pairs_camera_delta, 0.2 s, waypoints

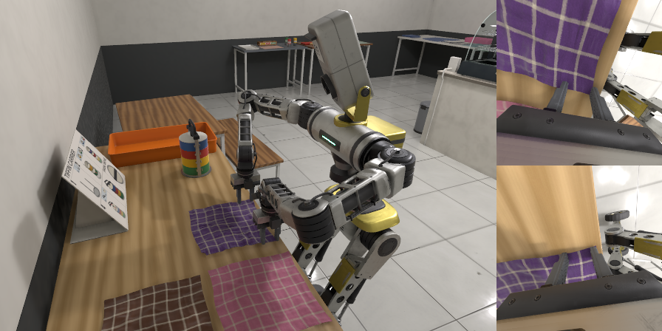R -12 141 1308, 0 88 47, 94 -16 31, 42. L 75 254 1099, 0 88 47, 94 -17 30, 42. Base. Camera 760, 0 -88 -48

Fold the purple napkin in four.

R: position x=+1 y=+1 z=+1 rotation rx=+0.0 ry=+0.0 rz=-0.1 grip=+1 | L: position x=+1 y=+1 z=+1 rotation rx=+0.0 ry=+0.2 rz=-0.3 grip=+1 | base forward=+0 left=+0 turn_left=+0.0
